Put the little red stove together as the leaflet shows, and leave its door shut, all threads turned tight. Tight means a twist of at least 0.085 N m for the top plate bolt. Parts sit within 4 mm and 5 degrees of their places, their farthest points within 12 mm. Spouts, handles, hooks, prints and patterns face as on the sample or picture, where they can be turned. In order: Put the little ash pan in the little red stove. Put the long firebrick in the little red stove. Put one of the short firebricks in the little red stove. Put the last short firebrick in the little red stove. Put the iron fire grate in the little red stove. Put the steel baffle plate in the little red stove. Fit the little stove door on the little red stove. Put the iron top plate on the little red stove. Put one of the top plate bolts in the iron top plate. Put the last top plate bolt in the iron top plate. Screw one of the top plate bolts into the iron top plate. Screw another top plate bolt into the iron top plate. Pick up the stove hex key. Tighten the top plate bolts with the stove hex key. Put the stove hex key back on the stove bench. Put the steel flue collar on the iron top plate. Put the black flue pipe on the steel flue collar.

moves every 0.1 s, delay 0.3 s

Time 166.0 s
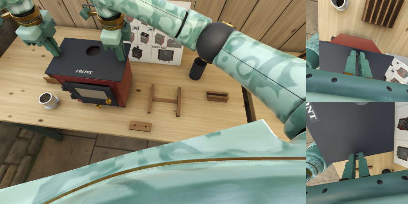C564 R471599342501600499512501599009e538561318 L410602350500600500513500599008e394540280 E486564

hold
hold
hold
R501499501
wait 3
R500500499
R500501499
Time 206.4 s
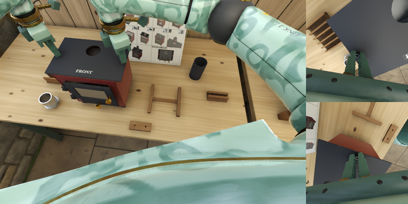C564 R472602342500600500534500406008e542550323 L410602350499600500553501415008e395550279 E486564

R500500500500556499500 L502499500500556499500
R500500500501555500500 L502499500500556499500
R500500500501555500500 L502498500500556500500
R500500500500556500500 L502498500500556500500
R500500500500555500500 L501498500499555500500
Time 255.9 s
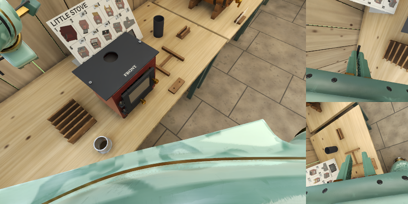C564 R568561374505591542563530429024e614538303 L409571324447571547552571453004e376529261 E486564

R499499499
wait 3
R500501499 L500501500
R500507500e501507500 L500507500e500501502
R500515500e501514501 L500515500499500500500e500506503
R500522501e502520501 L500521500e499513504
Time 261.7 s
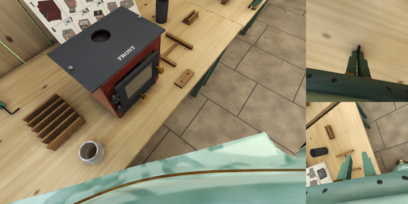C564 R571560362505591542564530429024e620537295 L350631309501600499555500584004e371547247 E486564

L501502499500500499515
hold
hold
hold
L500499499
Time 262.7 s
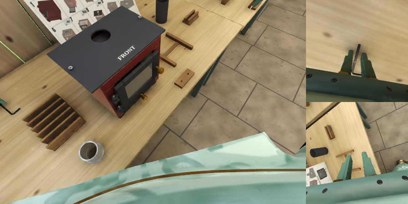C564 R571560362505591542564530429024e620537295 L350627309502600499555500584019e371546245 E486564

hold
hold
hold
L505498499501510502540
L511497498503520504540
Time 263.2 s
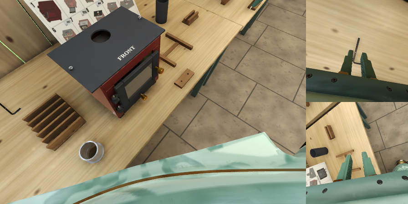C564 R571560362505591542564530429024e620538295 L350617309502600499555500584019e369540243 E486564

L518496497504526504540
L525496496505529504530
L531495495506531504500
L536493494507531504500
L540493493507531502500
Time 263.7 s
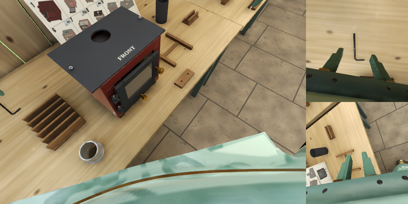C564 R571560362505591542564530429024e620537295 L356616309497600504577500564080e367539238 E486564

L544493492507531501500
L547492491507531500500
L549492491507530500500
L551492490507530499500
L553492490507531498500
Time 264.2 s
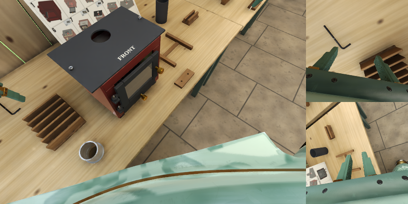C564 R571560362505591542564530429024e620537295 L377612305498598519600500510088e364539227 E486564

L554491490507531497500
L554491489507531496500
L553491489506531495500e500498504
L551492489505530494500
L545493490504527494500
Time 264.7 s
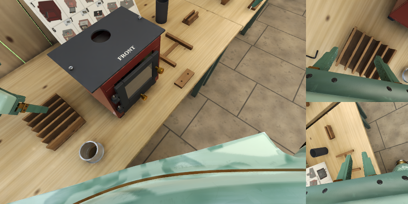C564 R571560362505591542564530429024e620537295 L405607300514595529589501454088e364539221 E486564

L537494491503523495500
L521496495502514497500
hold
hold
hold
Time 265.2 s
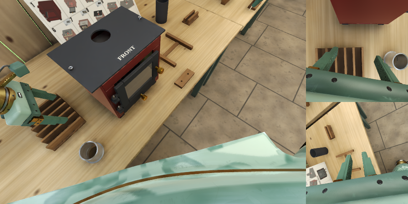C564 R571560362505591542564530429024e620537295 L428603295536590525557500418088e364539225 E486564

hold
hold
B500498503
B499492512
B498484525
B497475538
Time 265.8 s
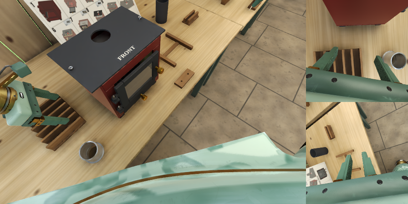C564 R571560362505591542564530429024e620537295 L429603295537590524556500417088e364539225 E486564

B497467550
B497461559
B496456566
B496452572
B496450576
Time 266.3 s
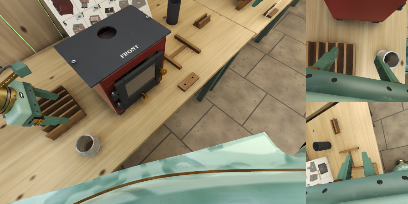C564 R571560362505591542564530429024e619537292 L429603295537590524556500417088e363539228 E486564

B497449577
R500500500 B497451574
B496455569
B496459563
B497465553
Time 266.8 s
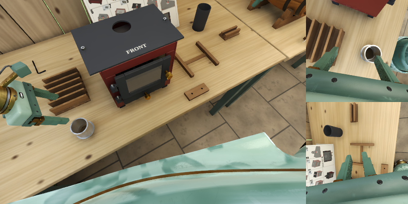C564 R571560362505591542564530429024e619537291 L429603295537590524556500417088e362539229 E486564

B497471543
B498479531
B499488518
hold
hold
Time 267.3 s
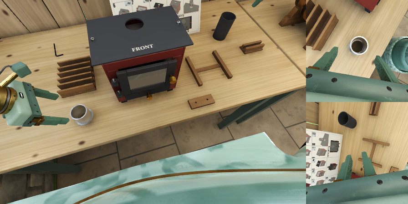C564 R571560362505591542564530429024e619537293 L429603294537590524556500417088e363539227 E486564

hold
hold
E500499
E509486
E525459
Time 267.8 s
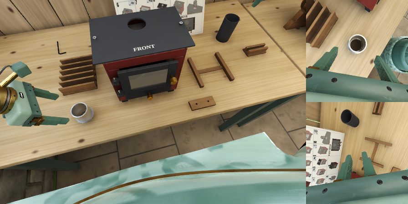C564 R571560362505591542564530429024e620537295 L429603295537590524556500417088e364539225 E486564

E543430
E552415
E548422
E532449
hold
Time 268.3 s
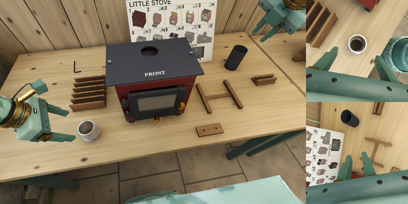C553 R585564350509591541555530422024e626541278 L436607299539590520546500411088e364543237 E492553

hold
hold
hold
hold
hold
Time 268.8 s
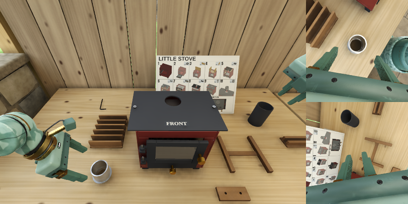C540 R601569335515591539544530415024e631546257 L446612304542590514533500406088e367548253 E500540

hold
Le500508498
Le500515496
Le500517495
Le501517495
Le502518495
Le502520494
Le503521495
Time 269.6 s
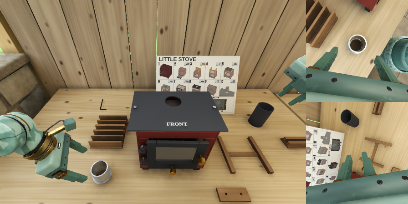C540 R601568334515591539544530415024e631546257 L446611304542590514533500406088e367552252 E500540

Le505522496
Le506523495
Le508526495
Le510529494
L501500500e513532494
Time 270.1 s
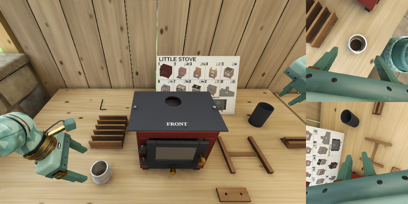C540 R601569334515591539544530415024e631546257 L446612304542590514533499406088e368563249 E500540

Le516534495
Le520537495
L500499500e524537495
L500499500501501501500e527536496
Le527532498
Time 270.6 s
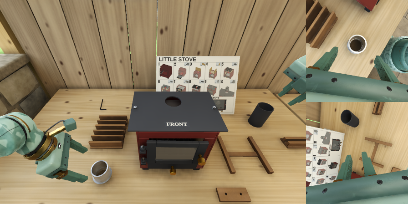C540 R601569335515591539544530415024e631546257 L446612304542590514534499406088e374579246 E500540

L501500500500500500500
hold
hold
hold
hold
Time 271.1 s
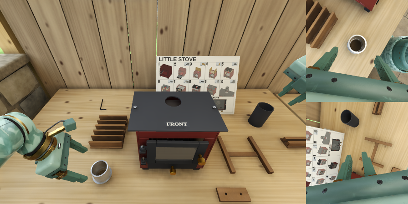C540 R601569335515591539544530415024e631546257 L446612304542590514533500406088e386595244 E500540

L505512502e511512498
L511524503e521521495
L513528504e524522493
L513527504500499501500
L512525503
L510522503
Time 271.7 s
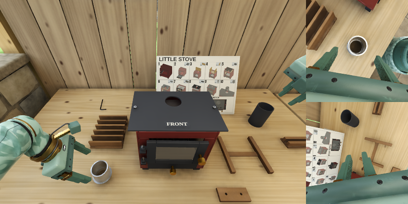C540 R601569334515591539544530415024e631546257 L448617305542590514533499406088e390599243 E500540

L508519502
L507515502
L504508501e510507496
hold
hold
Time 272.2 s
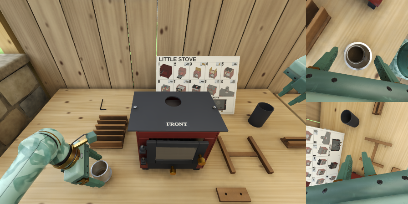C540 R601569335515591539544530415024e631546257 L454630307541590514534499406088e400607240 E500540

hold
L500500500
L500500500500500500460
L500500500501500500460
L500500499501500500460
L500500499500500500460
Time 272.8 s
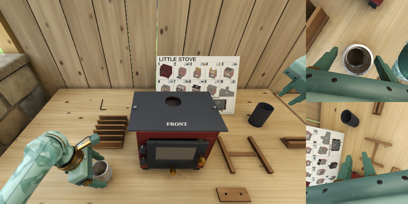C540 R601569335515591539544530415024e631546257 L455632308541590515534500406088e402609239 E500540

L500500499500500500490
L500500500500500500490
L500493500500500500490
L500480500
L500466502
